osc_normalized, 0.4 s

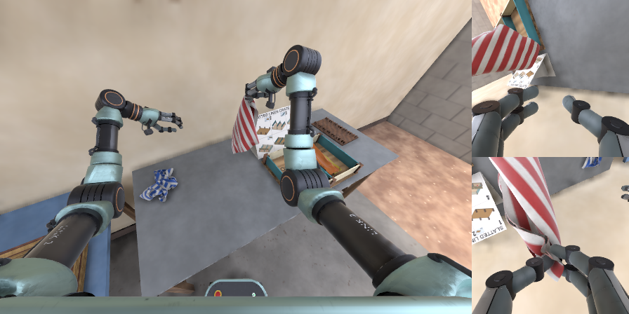R 714 -61 557, 59 45 -67, -30 89 34, 0, tips 0 -4 141, 12 7 145, -12 7 144. L 694 263 424, 36 -64 -68, 7 75 -66, 30, tips 0 24 146, 12 -23 147, -12 -23 147. Base. Head 0 48. Camera 132 0 852, 67 0 -74, 0 -100 0

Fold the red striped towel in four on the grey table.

[-0.060, 0.006, 0.010, 0.147, 0.124, -0.135, 1.00, 0.000, 0.000, 0.000, 0.000, 0.000, 0.000, 0.000, 0.000, 0.000, -0.065, 0.012, -0.093, -0.128, 0.197, 0.104, 0.52, 0.000, 0.000, 0.000, 0.000, 0.000, 0.000, 0.000, 0.000, 0.000, 0.000, 0.000, 0.000, 0.000, 0.000]
